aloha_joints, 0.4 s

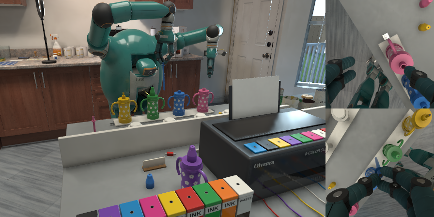R joints 121 43 -72 104 -62 97 63, 354 -18 322, -3 -7 -100, -90 -43 6, 0, tips 0 -7 145, 12 9 147, -12 3 144. L joints 79 96 -54 128 -75 90 7, 349 313 222, 1 0 -100, 69 -73 1, 75, tips 0 47 145, 12 -46 147, -12 -45 147. Torso joints 469. Base. Camera 1288 -659 491, -78 53 -35, 56 83 0
[1.377, 1.670, -0.942, 2.232, -1.307, 1.570, 0.119, 0.59, 0.000, 0.047, 0.145, 0.012, -0.046, 0.147, -0.012, -0.045, 0.147, 2.119, 0.759, -1.261, 1.812, -1.090, 1.699, 1.099, 0.00, 0.000, -0.007, 0.145, 0.012, 0.009, 0.147, -0.012, 0.003, 0.144, 0.469, 0.000, 0.000, 0.000]

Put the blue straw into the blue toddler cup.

[1.376, 1.671, -0.942, 2.232, -1.307, 1.569, 0.118, 0.60, 0.000, 0.047, 0.145, 0.012, -0.046, 0.147, -0.012, -0.045, 0.147, 2.196, 0.474, -1.272, 1.573, -1.086, 1.689, 1.156, 0.00, 0.000, -0.002, 0.142, 0.012, 0.000, 0.144, -0.012, 0.002, 0.144, 0.469, 0.000, 0.000, 0.000]
